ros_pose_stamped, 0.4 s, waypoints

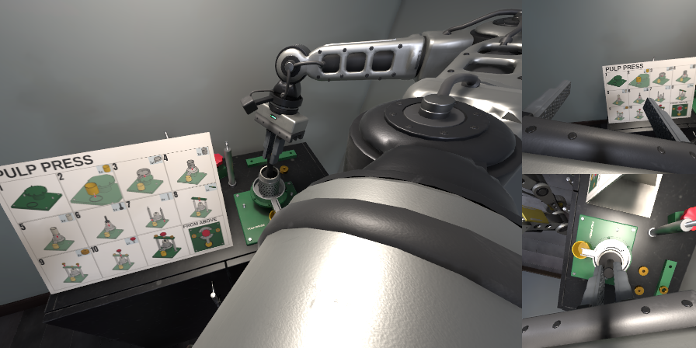R 276 -409 196, 7 23 -97, 96 -27 1, 15. L 425 150 423, 69 -61 -39, -72 -63 -30, 110. Base. Head -57 47. Camera 83 -67 552, 37 -57 -73, -84 -54 0
right_pose: {position: {x: 0.2758, y: -0.4092, z: 0.1957}, orientation: {x: -0.790, y: -0.601, z: -0.099, w: 0.071}}
right_gripper: {position: 0.0148}
left_pose: {position: {x: 0.4246, y: 0.1498, z: 0.4235}, orientation: {x: 0.722, y: -0.416, z: 0.542, w: 0.106}}
left_gripper: {position: 0.1100}
base: {forward: 0.0000, left: 0.0000, turn_left: 0.000}
head: {pan: -0.998, tilt: 0.819}

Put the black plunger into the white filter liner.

right_pose: {position: {x: 0.2758, y: -0.4092, z: 0.1857}, orientation: {x: -0.790, y: -0.600, z: -0.099, w: 0.075}}
right_gripper: {position: 0.0093}
left_pose: {position: {x: 0.4238, y: 0.1497, z: 0.4235}, orientation: {x: 0.722, y: -0.416, z: 0.542, w: 0.106}}
